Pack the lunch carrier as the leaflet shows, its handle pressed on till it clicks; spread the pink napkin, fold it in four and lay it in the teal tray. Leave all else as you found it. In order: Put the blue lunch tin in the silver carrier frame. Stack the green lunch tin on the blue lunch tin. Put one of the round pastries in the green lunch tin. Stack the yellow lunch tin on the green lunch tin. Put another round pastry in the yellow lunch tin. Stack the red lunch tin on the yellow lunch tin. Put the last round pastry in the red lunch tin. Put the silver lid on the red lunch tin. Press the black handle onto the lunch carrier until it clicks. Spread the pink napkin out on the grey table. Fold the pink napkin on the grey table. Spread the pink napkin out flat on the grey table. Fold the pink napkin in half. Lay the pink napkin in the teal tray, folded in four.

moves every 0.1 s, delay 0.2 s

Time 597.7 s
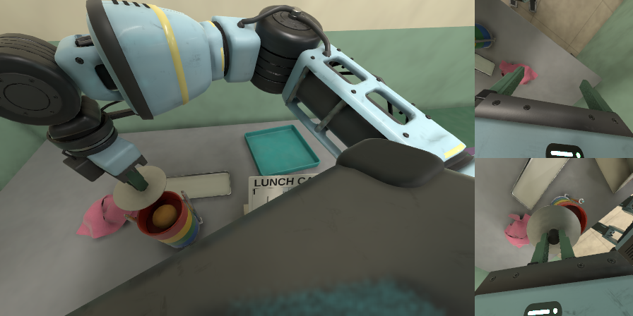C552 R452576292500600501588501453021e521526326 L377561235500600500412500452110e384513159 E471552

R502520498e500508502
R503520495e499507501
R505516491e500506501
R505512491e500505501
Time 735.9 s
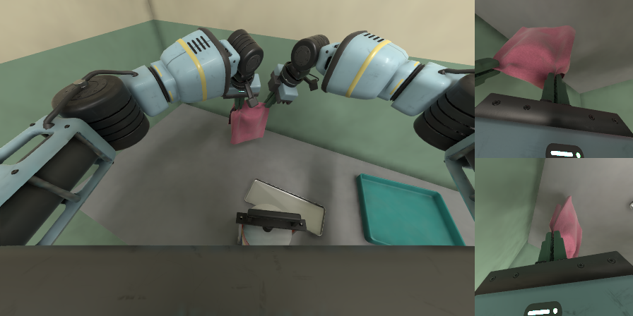C552 R531587383467588533514539409003e591540305 L503587379494592538401500486002e446542307 E500552

B485476474
B488482480
B492487486
L497501501500501499500 B495493492
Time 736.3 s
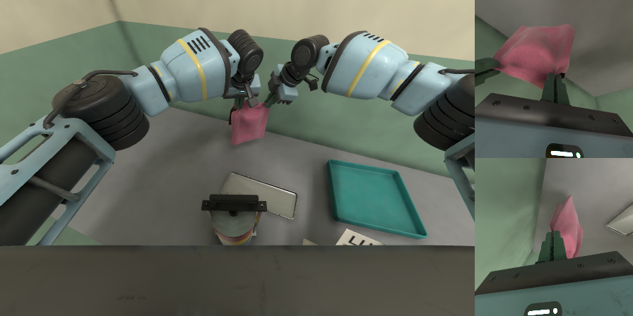C552 R531587383467588533514539409003e592540304 L503587379494592539401500485002e447543307 E500552

L498501501 B498497496
B500496496
R499500501 B500491492
L502500500 B498485487
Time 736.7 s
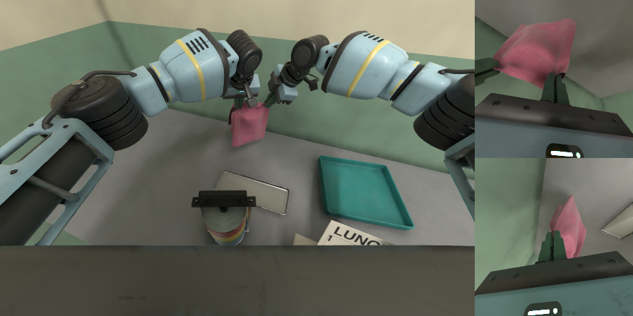C552 R531587383467588533514539409003e594540303 L503587379495592539401500486002e448543307 E500552

L504500499500500501500 B497480482
B496476477
B496472473
B496469471
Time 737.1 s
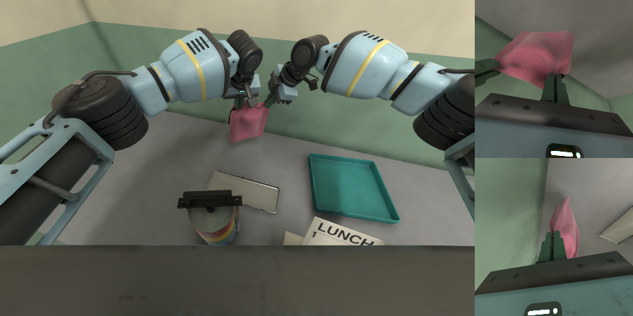C552 R531587383467588533514539409003e592540304 L504587379495592539401500486002e447543307 E500552

B495467469
B495465467
B495463465
B494463465
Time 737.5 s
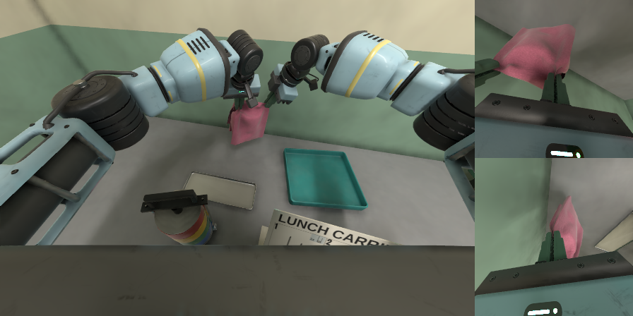C552 R531587383467588533514539409003e591540304 L503587379494592538401500486002e446543306 E500552

B494464466
B495465467
B496467469
B496470471
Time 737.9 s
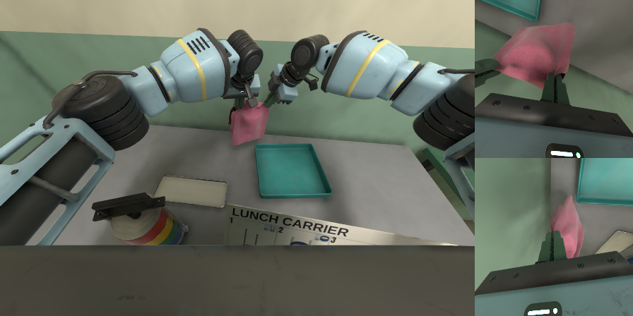C552 R531587383467588533514539409003e591540304 L503587379494592539401500486002e446543306 E500552

B496473474
B496477478
B497482483
B498487488
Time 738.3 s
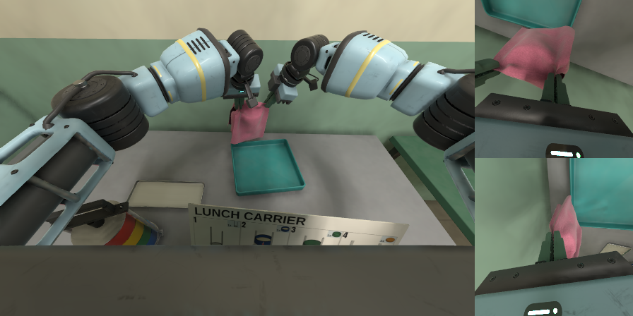C552 R531587383467588533514539409003e592540304 L503587379494592539401500486002e446543307 E500552

B499492492
hold
hold
hold
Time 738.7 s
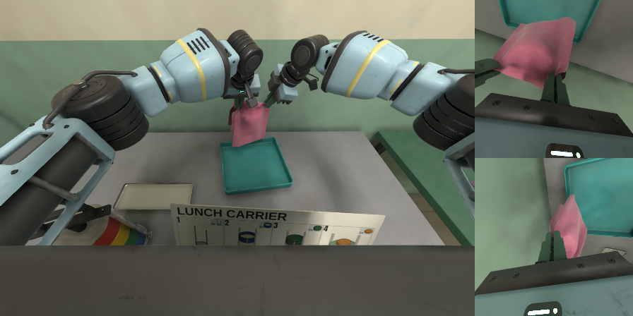C552 R531587383467588533514539409003e593540303 L503587379494592539401500486002e448543307 E500552

hold
hold
hold
hold
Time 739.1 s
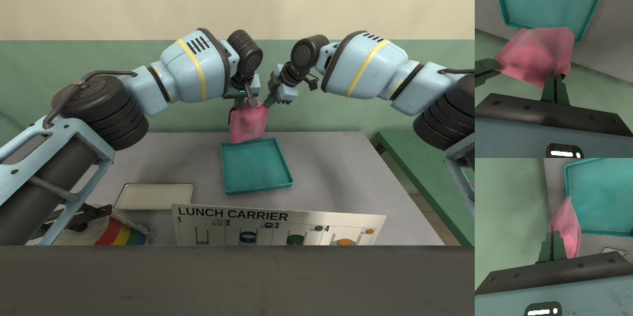C552 R531587383467588533514539409003e594540303 L503587379495592539401500486002e449543307 E500552

hold
hold
hold
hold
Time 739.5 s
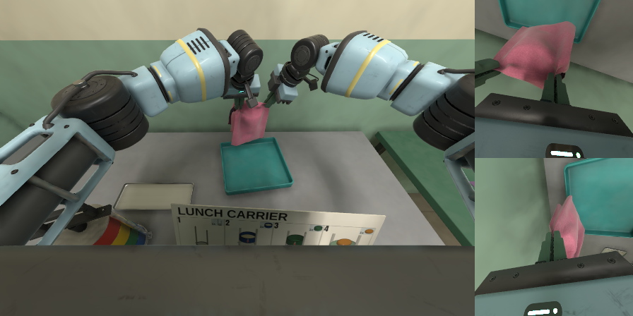C552 R531587383467588533514539409003e594540303 L503587379495592539401500486002e449543307 E500552

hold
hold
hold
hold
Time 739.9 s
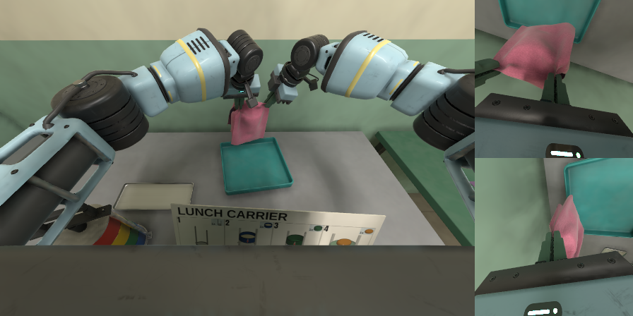C552 R531587383467588533514539409003e594540303 L503587379494592539401500486002e449543307 E500552

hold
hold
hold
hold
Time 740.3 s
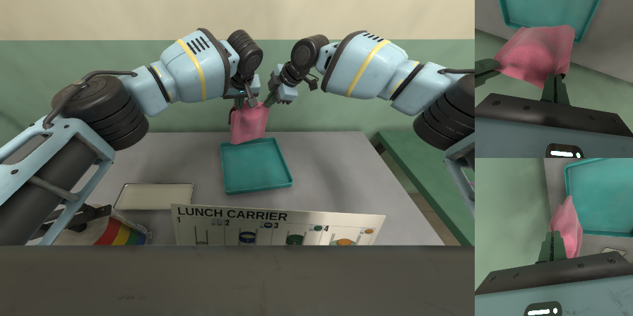C552 R531587383467588533514539409003e594540303 L503587379494592539401500486002e449543307 E500552

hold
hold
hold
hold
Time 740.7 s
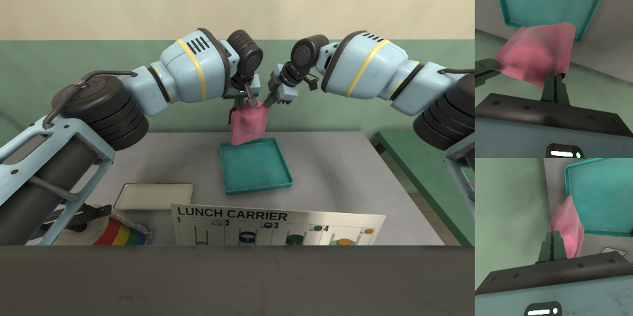C552 R531587383467588533514539409003e594540303 L503587379494592539401500486002e449543307 E500552

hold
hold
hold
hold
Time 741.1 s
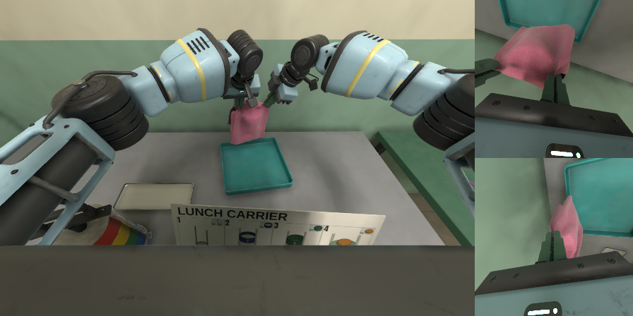C552 R531587383467588533514539409003e594540303 L503587379494592539401500486002e449543307 E500552

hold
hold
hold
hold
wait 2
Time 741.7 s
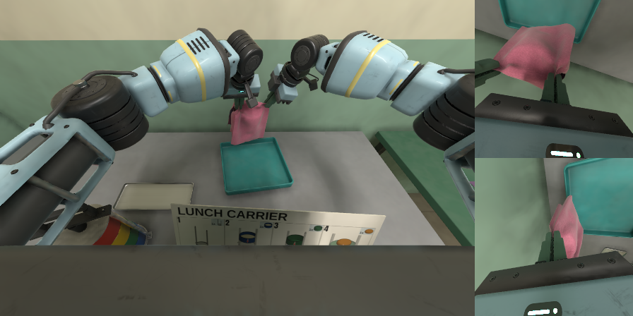C552 R531587383467588533514539409003e594540303 L503587379494592539401500486002e449543307 E500552

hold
Le500493500
Le499487499
Le500485499
Le501486499
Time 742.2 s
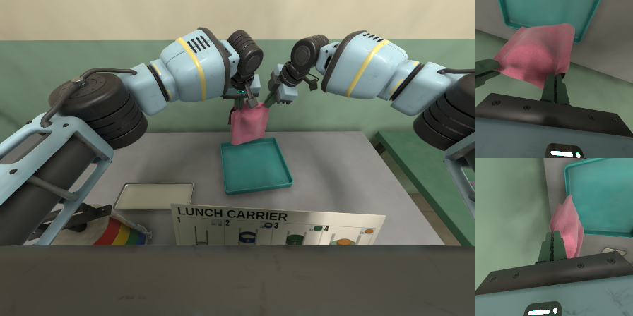C552 R531587383467588533514539409003e594540303 L503587379494592539401500486002e449542307 E500552

Le501488499
L500500500
hold
hold
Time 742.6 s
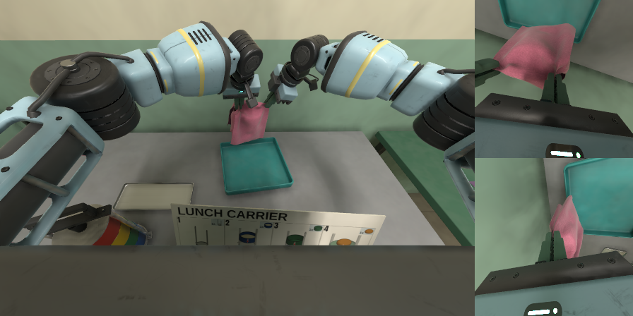C552 R531587383467588533514539409003e594540303 L503587379494592539401500486002e449536306 E500552

hold
R500501500 L500501500
R501507502501500500500 L501507502501500500500
R502515504502500500500 L501515504502500500500
R503527505503500501500 L503527505503500501500
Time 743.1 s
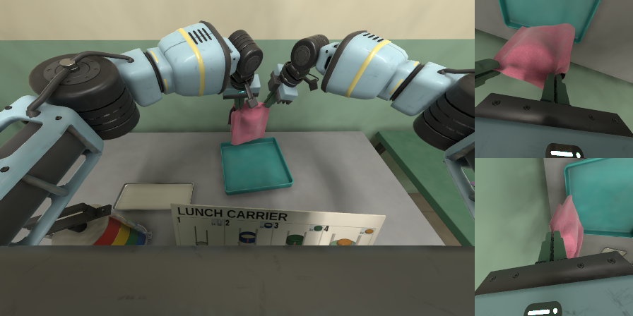C552 R531587384467588533514539409003e594540303 L503587379495592539401500486002e449535306 E500552

R503534502503501501500 L504534503503500501500
R504535490 L505535490e496513501
R505530476499500500500e520508492 L505530476499501499500e487507501
R506526465497500500500e524504489 L505526464497500499500
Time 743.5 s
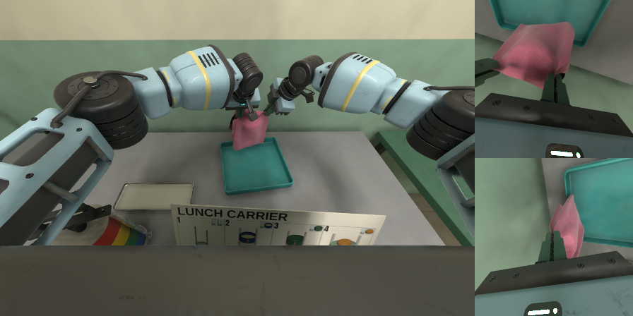C552 R532599384467587537513543410003e595545302 L505600380493590542401499486002e451541307 E500552

R506526458496500499500e525505487 L505527458495500499500
R507531456495500499500e523508487 L506532456494500499500
R507533458494500499500e520510488 L506534458494500499500
R507537459494500499500e516512489 L506536459494500500500
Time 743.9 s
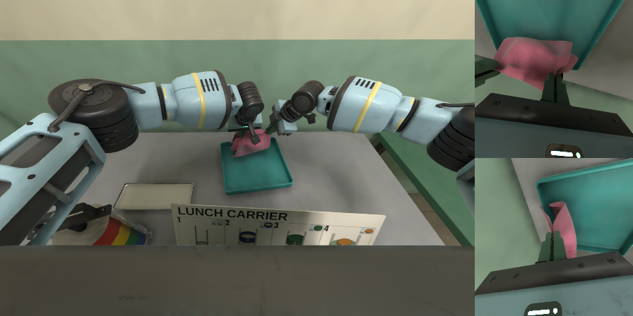C552 R535611369468589533513539409003e605549298 L507612365495592538401500486002e445544308 E500552

R506537460494500499500e514513490 L505536461494500500500
R505534464495500500500e512512491 L505534463495500499500
R505535466495500500500 L505535465495500499500
R504528472495500500500 L504529472496500499500
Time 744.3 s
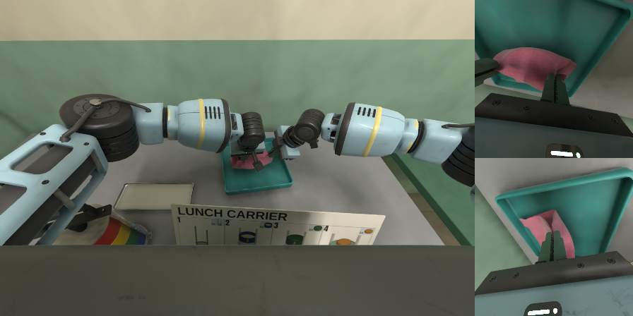C552 R537626352469591526513531406003e612553293 L510627348495595531401500486002e443551307 E500552

R503523477496499499500 L503524478496500500500
R502517485498499499500 L502517485497500500500
R502511490498500500500 L502511490
R501506495 L501505495
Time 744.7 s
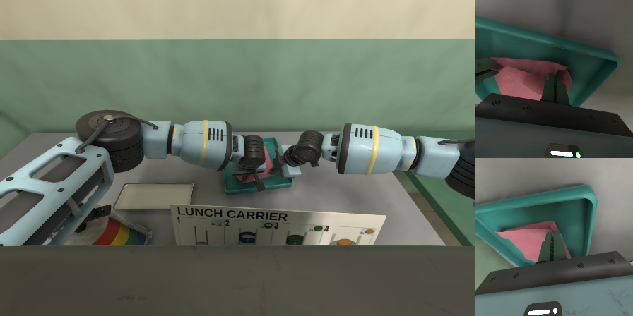C552 R539638341469593520514525404003e616558290 L511639337496597525401500486002e443558306 E500552

hold
hold
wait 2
R500500497500500500519 L497500500500500500519
R501500494 L492500499
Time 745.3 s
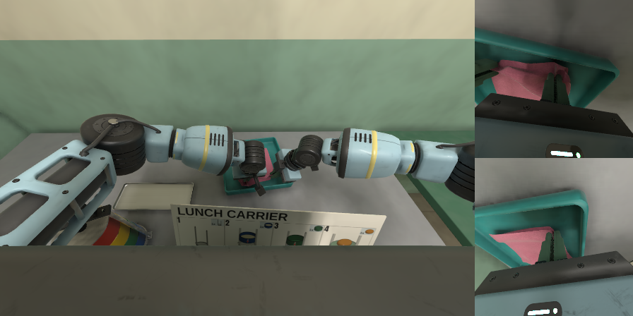C552 R539640339469593519514524404003e616560289 L512641335496597524401500486002e443560306 E500552

R502501491 L483500498e484495500
R502499490 L477499497e479493500
R501494492 L482495498
R500488497500500500504 L493490498499500500504
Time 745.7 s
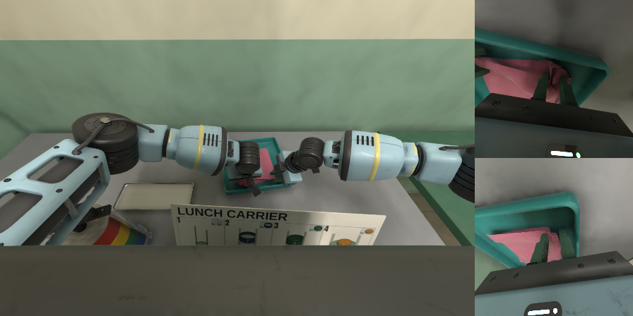C552 R540641336469593519514524404022e617560289 L506641334496597525401500486021e440560306 E500552

R500475500 L499477500
R501465500500500500509 L499467500500500500508
R501457498500500499500e507476498 L498459500e492475502
R501453497500500499508 L497456500500500500509e492472501
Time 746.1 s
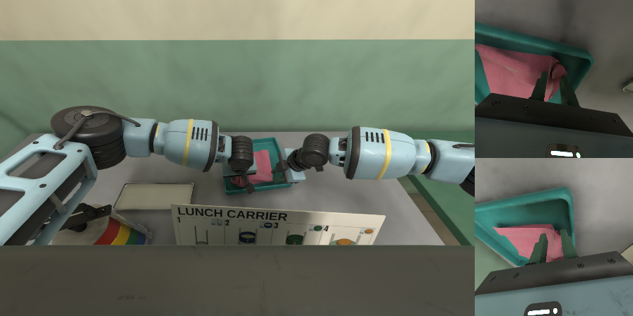C552 R540633335469593519514525404033e619558287 L503634334496597524401500486032e434556306 E500552

R507452499499500497500 L495453499499500500500e490472500
R514453502498501494507 L493452497497500500508e488474498
R521456505496502490500 L490454495495500500500e485476497
R526456508495502487507 L487453494493500499507e484477496
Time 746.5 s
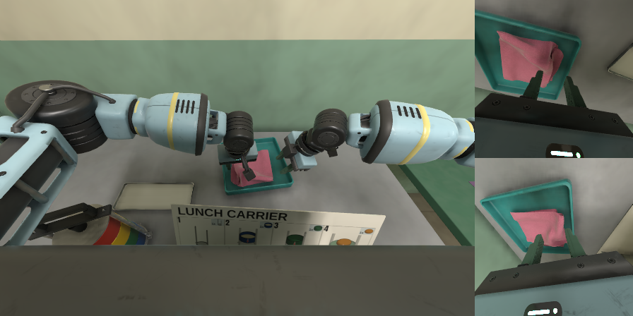C552 R542613334472594519514523404050e623547286 L502614333497597524401500486049e430545307 E500552

R528460508495502486500 L486457492492500499500e483480495
R526461508496502487503 L487459493493500499500e487481495
R520471505497501490500 L491470495495500499500
R513482503497501493500 L494482497497499500500
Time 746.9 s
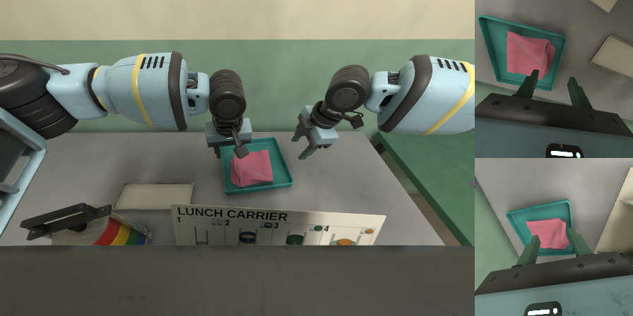C552 R553594337490599514514515402061e622536286 L496595330498599514401500486057e423535305 E500552

R507491503 L497491498
R503496502 L499496500499500500503
R501499500500500499500 L500499500
hold
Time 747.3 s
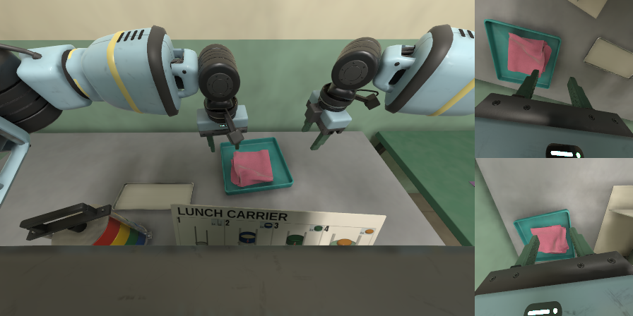C552 R558587338498599510514510402060e620530286 L494587329499599510401500485058e420530304 E500552

hold
L500500500
hold
hold
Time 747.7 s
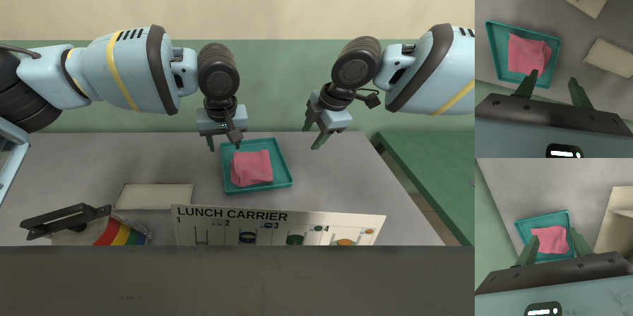C552 R558586338499599510514510402060e620530286 L494587329499600509401500486060e420530304 E500552

hold
hold
hold
hold
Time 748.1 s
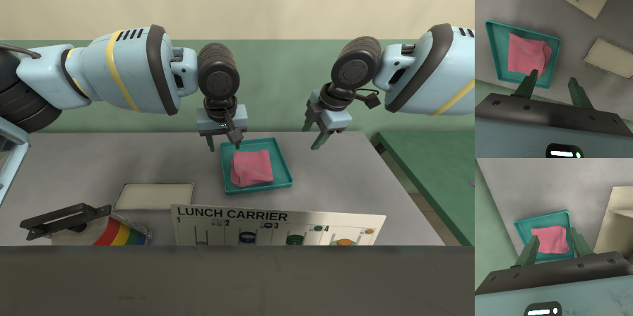C552 R558587338499599510514510402060e620530286 L494587329499600510401500486060e420530304 E500552

hold
hold
hold
hold
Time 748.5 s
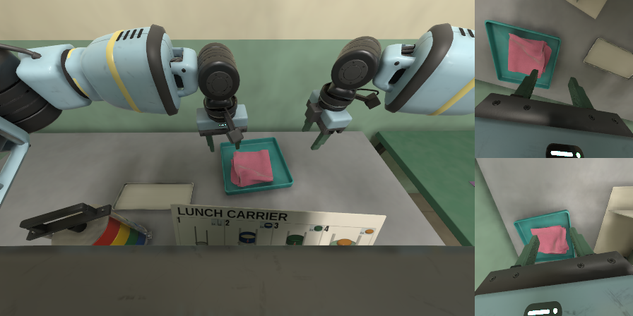C552 R558587338499599510514510402060e620530286 L494587329499600510401500486060e420530304 E500552

done
